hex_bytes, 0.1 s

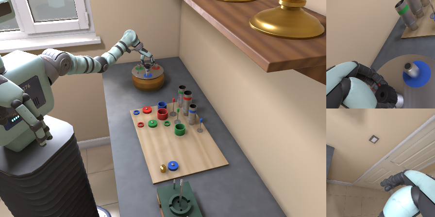R -237 288 312, 0 100 0, 91 0 -42, 81, tips 13 -10 103, 18 89 104, 3 90 105. L -100 769 1422, 0 100 0, -99 0 13, 27, tips 13 -20 104, 20 -60 106, 5 -59 105. Base. Camera 920, 0 62 79, 100 0 0

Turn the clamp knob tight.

8008008008008008000008008008008008008008008008008008008007FE7FD834D907FF8198068008008007FD7E7808800800800
